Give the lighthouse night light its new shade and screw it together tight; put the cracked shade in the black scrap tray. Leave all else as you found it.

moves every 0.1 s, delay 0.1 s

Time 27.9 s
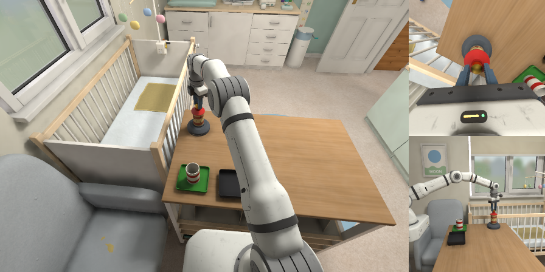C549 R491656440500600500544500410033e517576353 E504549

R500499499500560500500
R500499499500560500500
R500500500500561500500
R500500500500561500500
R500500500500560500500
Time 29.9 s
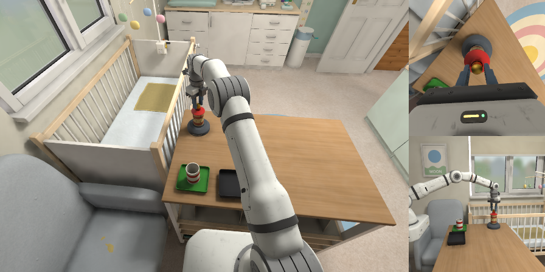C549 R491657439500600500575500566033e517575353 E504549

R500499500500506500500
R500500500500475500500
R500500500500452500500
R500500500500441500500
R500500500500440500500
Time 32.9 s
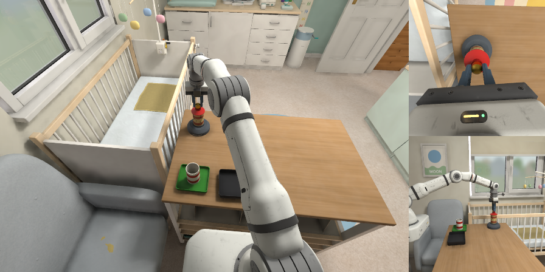C549 R491656440500600500600500504025e517575353 E504549

hold
R500500500500503500510
R500500500500508500508
R500500500500528500500
R500499499500548500500
R500499499500558500500
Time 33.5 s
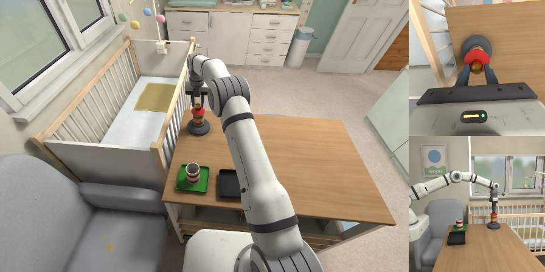C549 R491656440500600500597500477033e517575353 E504549

R500499500500560500500
R500500500500561500500
R500500500500561500500
R500500500500560500500
R500499500500560500500
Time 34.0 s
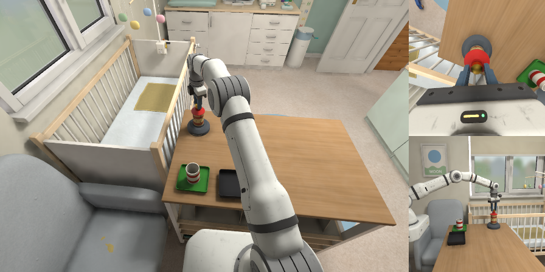C549 R491656440500600500523500403033e517575353 E504549

R500500499500561500500
R500500499500561500500
R500499500500560500500
R500499500500560500500
R500500500500560500500
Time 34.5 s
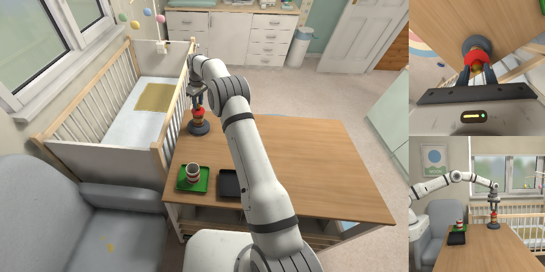C549 R491656439500600500431500428033e517575353 E504549

R500500500500560500500
R500500500500561500500
R500500499500561500500
R500500499500560500500
R500499500500560500500
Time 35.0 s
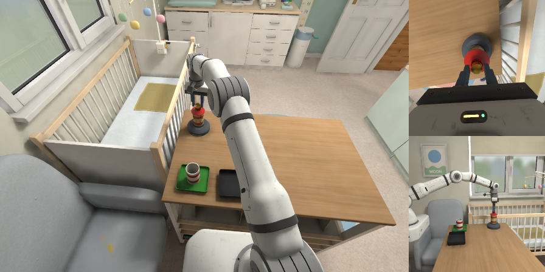C549 R491656439500600500409500541033e517575353 E504549

R500499500500561500500
R500500500501561500500
R500500499501560500500
R500500500500560500500
R500499500500560500500
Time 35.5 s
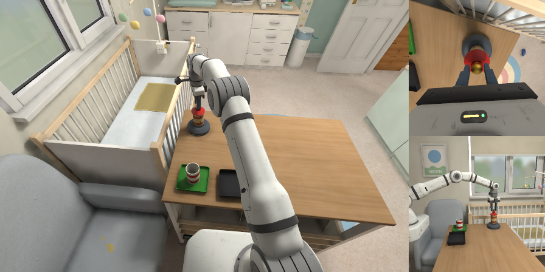C549 R491656439500600500496500600033e517575353 E504549

R500500500500561500500
R500500499501561500500
R500500500501556500467
R500499500500533500500
R500499500500505500500
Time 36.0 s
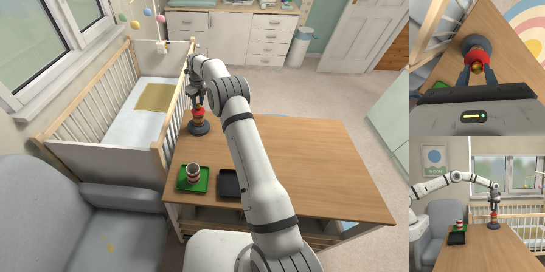C549 R491656439500600500581500559031e517575353 E504549

R500499500500475500500
R500499500500452500500
R500499500500441500500
R500499500500439500500
R500499500500440500500
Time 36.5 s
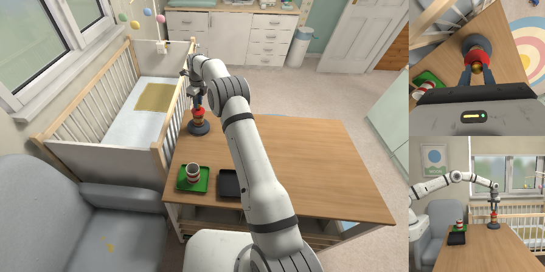C549 R491656440500600500543500590026e517575353 E504549

R500499500500440500500
R500499500500440500500
R500499500500439500500
R500499500500439500500
R500499500500440500500
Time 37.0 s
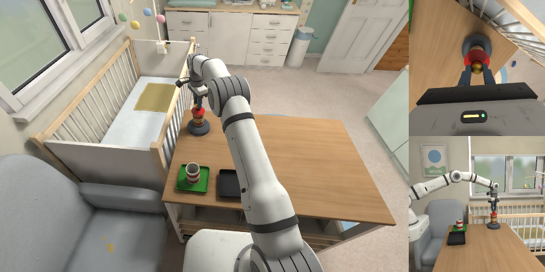C549 R491656440500600500439500579026e517575353 E504549

R500499500500440500500
R500499500500439500500
R500499500500439499500
R500498500500440499500
R500498500500440500500
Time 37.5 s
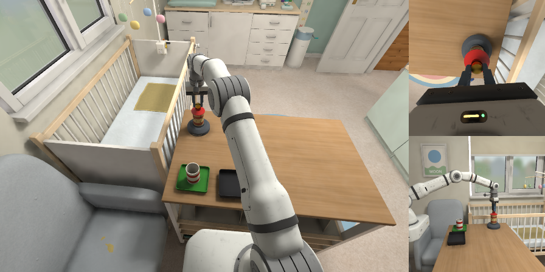C549 R491656439500600500405500469026e517575353 E504549

R500498500500439500500
R500498500500439500500
R500498500500440500500
R500498500500440500500
R500498500500439500500
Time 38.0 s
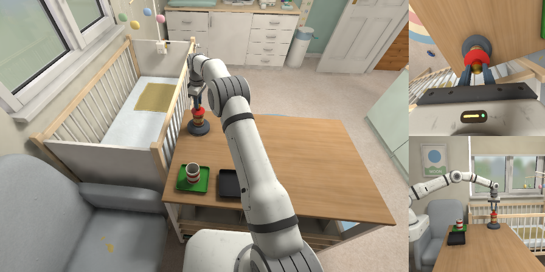C549 R491656439500600500474500403026e517575353 E504549

R500498500500439500500
R500498500500440500500
R500498499500440500500
R500498499500439500500
R500498499500439500500
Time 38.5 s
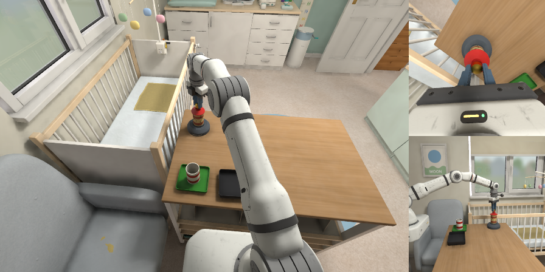C549 R491655439500600500582500443026e517575353 E504549

R500500500500444500500
R500500500500464500500
hold
hold
hold
